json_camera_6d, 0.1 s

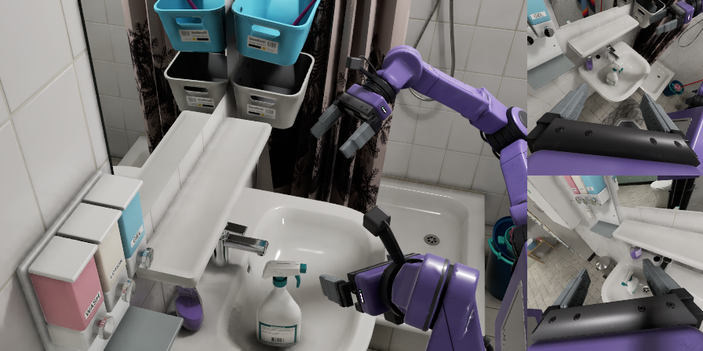R 138 -72 1214, -69 72 -6, -49 -41 77, 94. L 136 138 833, -24 5 97, 94 -25 25, 94. Camera 1143, 0 -78 -62
{"right": {"position": [0.138, -0.072, 1.214], "rotation": [-0.531, -0.560, -0.636, -0.488, -0.411, 0.770], "gripper": 0.094}, "left": {"position": [0.136, 0.138, 0.833], "rotation": [-0.250, -0.968, -0.015, 0.937, -0.246, 0.247], "gripper": 0.094}}

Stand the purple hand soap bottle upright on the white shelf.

{"right": {"position": [0.098, -0.019, 1.206], "rotation": [-0.595, -0.592, -0.544, -0.421, -0.347, 0.838], "gripper": 0.094}, "left": {"position": [0.136, 0.138, 0.833], "rotation": [-0.250, -0.968, -0.015, 0.937, -0.246, 0.246], "gripper": 0.094}}
